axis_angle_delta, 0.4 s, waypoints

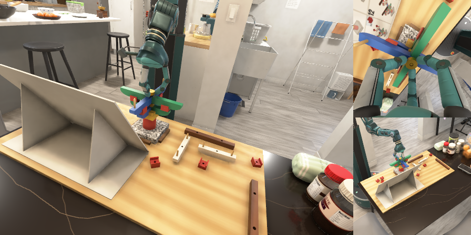R 544 -62 189, -1 0 -100, -89 45 1, 25, tips 0 -22 151, 17 10 151, -17 10 151. Base. Camera 1105 -48 444, -83 13 -54, 8 99 12

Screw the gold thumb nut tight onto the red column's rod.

position: 0.1 0.0 0.0; rotation: -0.01 -0.05 1.00 9.0; gripper: 2.1; thumb: 0.0 0.2 -0.1; index: -0.3 -0.1 -0.1; middle: 0.1 0.0 0.0
base: 0.0 0.0 0.0
